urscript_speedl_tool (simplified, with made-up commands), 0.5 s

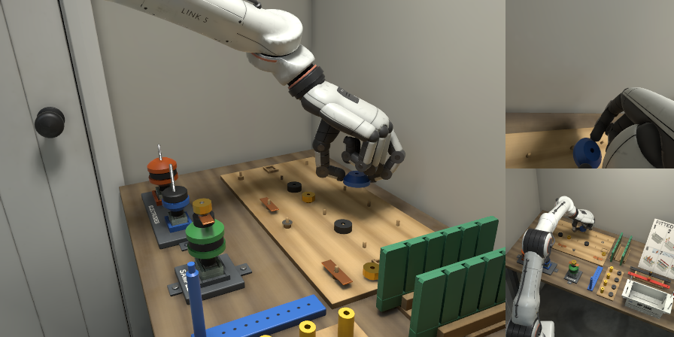R 172 314 679, 3 100 1, 95 -3 -30, 23, tips 24 36 155, 24 97 156, 9 64 90, -15 61 80, -31 59 73. Camera 1228, -2 38 93, 100 5 0

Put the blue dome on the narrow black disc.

speedl(in_tool([-0.103, -0.203, -0.075, 0.01, 0.04, -0.12]), a=5)
rq_move(240)
set_thumb([0.000, 0.000, 0.000])
set_index([0.000, 0.000, 0.000])
set_middle([0.000, 0.000, 0.000])
set_ring([0.000, 0.000, 0.000])
set_little([0.000, 0.000, 0.000])
